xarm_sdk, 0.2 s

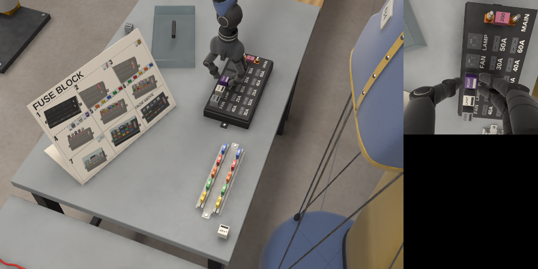R 491 -341 83, 1 0 -100, -97 23 -1, 35, tips 0 -29 176, 15 28 178, -15 28 178. Base. Camera 462 738 1251, 6 -58 -81, -99 -10 0
arm.set_servo_cartesian([490.5, -341.4, 82.9, -179.5, 0.1, -103.1])
arm.set_gripper_position(193)
arm.move_thumb(0.0, -29.3, 176.2)
arm.move_index(15.2, 27.9, 178.0)
arm.move_middle(-15.2, 27.8, 177.8)
base.move(0.0, 0.0, 0.0)

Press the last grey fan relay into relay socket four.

arm.set_servo_cartesian([494.6, -344.0, 96.9, -179.6, 0.1, -104.1])
arm.set_gripper_position(243)
arm.move_thumb(0.0, -33.3, 176.2)
arm.move_index(15.2, 32.3, 177.9)
arm.move_middle(-15.2, 32.0, 177.9)
